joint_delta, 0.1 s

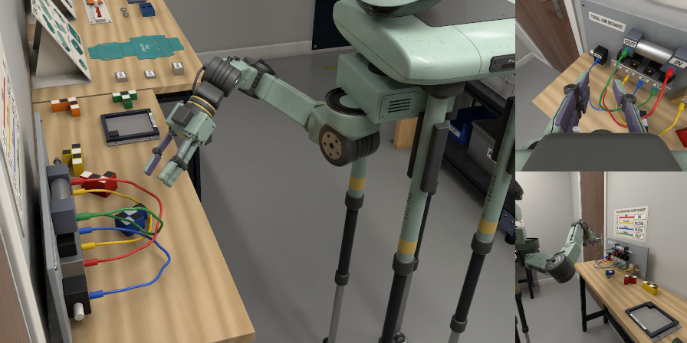R joints 73 90 -57 133 87 -65 31, 692 55 235, 68 46 -57, 56 -83 0, 40. Torso joints 601. Base. Camera 860 1127 973, -28 -78 -57, -95 32 2

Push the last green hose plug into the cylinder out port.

done
